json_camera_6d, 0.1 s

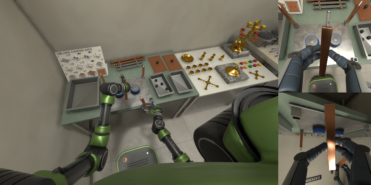R 61 94 884, -51 -37 78, -78 57 -24, 14, tips 0 0 141, 12 31 146, -12 31 146. L -104 -41 825, -5 -8 100, 100 -7 5, 14, tips 0 15 145, 12 -16 146, -12 -16 146. Base. Camera 930, 0 -53 -85
{"right": {"position": [0.061, 0.094, 0.884], "rotation": [0.359, 0.733, 0.578, -0.782, 0.574, -0.242], "gripper": 0.014, "thumb": [0.000, 0.000, 0.141], "index": [0.012, 0.031, 0.146], "middle": [-0.012, 0.031, 0.146]}, "left": {"position": [-0.104, -0.041, 0.825], "rotation": [-0.064, -0.995, -0.079, 0.997, -0.068, 0.048], "gripper": 0.014, "thumb": [0.000, 0.015, 0.145], "index": [0.012, -0.016, 0.146], "middle": [-0.012, -0.016, 0.146]}, "base": [0.000, 0.000, 0.000]}

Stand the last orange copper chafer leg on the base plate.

{"right": {"position": [0.089, 0.059, 0.883], "rotation": [0.149, 0.673, 0.725, -0.890, 0.410, -0.198], "gripper": 0.000, "thumb": [0.000, 0.015, 0.132], "index": [0.012, 0.013, 0.141], "middle": [-0.012, 0.013, 0.142]}, "left": {"position": [-0.169, 0.008, 0.836], "rotation": [-0.081, -0.913, -0.399, 0.988, -0.127, 0.091], "gripper": 0.001, "thumb": [0.000, -0.008, 0.134], "index": [0.012, 0.004, 0.137], "middle": [-0.012, 0.004, 0.136]}, "base": [0.000, 0.000, 0.000]}
